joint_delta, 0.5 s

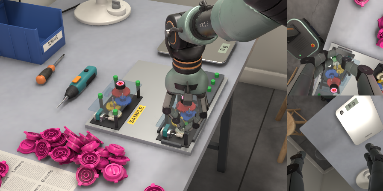R joints 57 -20 19 -11 -77 -70, 622 -18 216, 0 0 -100, 0 100 0, 126, tips 0 -75 146, 12 74 147, -12 74 147. L joints -42 46 105 38 -59 -116, 200 433 85, -1 0 -100, 63 78 0, 2, tips 0 11 146, 12 -5 146, -12 -11 147. Torso joints 889. Base. Camera -415 923 735, 69 -43 -59, -55 -83 -4

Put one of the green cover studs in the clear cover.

R500500499500500500500 L512482480501504477498t500496498i500500500m500505498 B500500500
